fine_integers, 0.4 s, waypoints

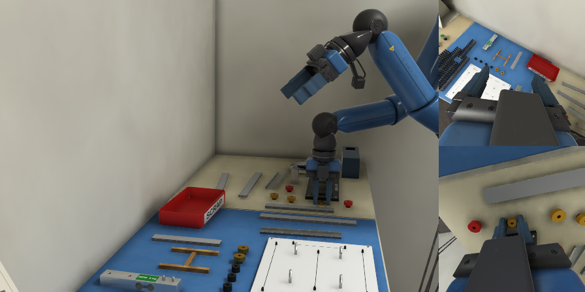R 447 70 13, 0 0 -100, 99 10 0, 26. L 479 409 362, 68 33 -66, 43 -90 0, 94. Base. Camera 268 1574 497, 31 -93 -21, -95 -31 0
44747,6953,1305,-21050,-23303,7,2564,47926,40859,36162,-26364,-6027,-11948,9400,0,0,0

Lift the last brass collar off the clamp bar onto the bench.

44684,6919,2875,-21099,-23292,-8,2564,47946,40852,36115,-26364,-6026,-11949,9400,0,0,0
